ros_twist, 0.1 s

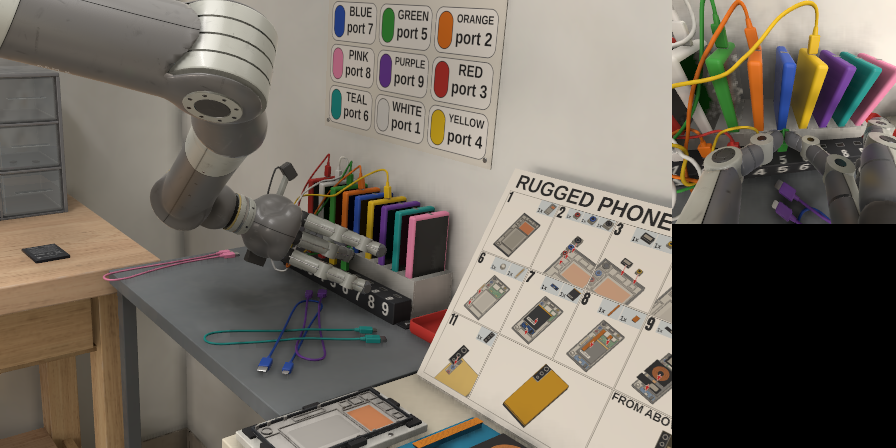R 733 -161 72, 78 -48 -40, -50 -87 6, 1, tips 0 -13 175, 30 112 167, 0 11 178, -30 111 168. Base. Camera -263 -810 473, 80 53 -29, 56 -83 4

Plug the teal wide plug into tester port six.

twist: {linear: {x: -0.047, y: 0.012, z: 0.019}, angular: {x: 0.00, y: 0.00, z: 0.00}}
gripper: {position: 0.009}
thumb: {thumb_x: 0.000, thumb_y: 0.000, thumb_z: 0.000}
index: {index_x: 0.000, index_y: 0.000, index_z: 0.000}
middle: {middle_x: 0.000, middle_y: 0.012, middle_z: -0.007}
ring: {ring_x: 0.000, ring_y: 0.032, ring_z: -0.039}
cmd_vel: {linear: {x: 0.000, y: 0.000}, angular: {z: 0.00}}
